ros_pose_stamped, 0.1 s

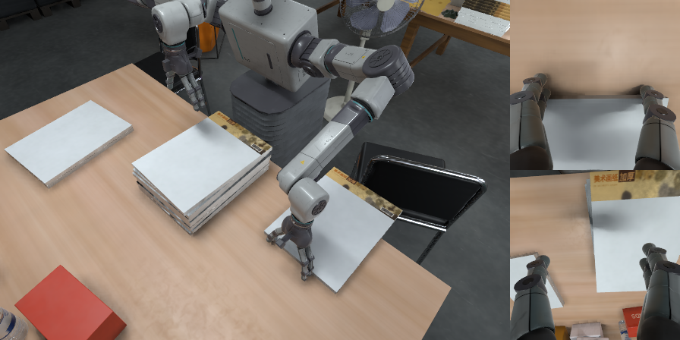R 562 65 265, 0 0 -100, 0 100 0, 126, tips 0 -75 146, 12 74 147, -12 74 147. L 643 590 19, 22 0 -98, -7 -100 -2, 126, tips 0 75 146, 12 -74 147, -12 -73 147. Camera 1014 809 878, -47 -45 -76, -70 72 1
right_pose: {position: {x: 0.5619, y: 0.0652, z: 0.2651}, orientation: {x: 0.000, y: -1.000, z: 0.001, w: 0.001}}
right_gripper: {position: 0.1261}
right_thumb: {thumb_x: 0.0000, thumb_y: -0.0749, thumb_z: 0.1456}
right_index: {index_x: 0.0115, index_y: 0.0736, index_z: 0.1467}
right_middle: {middle_x: -0.0115, middle_y: 0.0736, middle_z: 0.1467}
left_pose: {position: {x: 0.6427, y: 0.5903, z: 0.0192}, orientation: {x: -0.994, y: 0.034, z: -0.108, w: 0.006}}
left_gripper: {position: 0.1261}
left_thumb: {thumb_x: 0.0000, thumb_y: 0.0750, thumb_z: 0.1455}
left_index: {index_x: 0.0115, index_y: -0.0740, index_z: 0.1466}
left_middle: {middle_x: -0.0115, middle_y: -0.0734, middle_z: 0.1465}

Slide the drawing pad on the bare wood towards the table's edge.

right_pose: {position: {x: 0.5618, y: 0.0653, z: 0.2652}, orientation: {x: 0.000, y: -1.000, z: 0.000, w: 0.001}}
left_pose: {position: {x: 0.6414, y: 0.5900, z: 0.0196}, orientation: {x: -0.994, y: 0.033, z: -0.104, w: 0.005}}
left_thumb: {thumb_x: 0.0000, thumb_y: 0.0751, thumb_z: 0.1454}
left_middle: {middle_x: -0.0115, middle_y: -0.0740, middle_z: 0.1465}
